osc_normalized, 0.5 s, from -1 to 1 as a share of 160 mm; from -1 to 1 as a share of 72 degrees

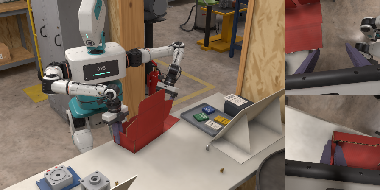R 550 -47 848, 10 5 -99, -43 90 0, 9. L 341 269 806, 23 -47 -85, -91 -42 -2, 85. Base. Camera 1782 -432 1812, -81 34 -49, 39 92 -2

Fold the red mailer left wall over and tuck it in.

[0.000, 0.000, 0.000, 0.000, 0.000, 0.000, 0.90, 0.081, -0.136, 0.481, 0.123, 0.051, 0.000, -0.33, 0.000, 0.000, 0.000]
